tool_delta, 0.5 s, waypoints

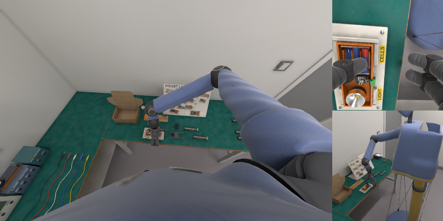R -82 898 338, 0 100 -5, -7 -5 -100, 61, tips 0 -43 168, 15 40 170, -15 40 170. Base. Head -5 55. Camera 935, 0 82 57, 100 0 0

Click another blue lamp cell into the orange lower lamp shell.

R500503497500500500498t500502500i500500500m500500500 B500500500
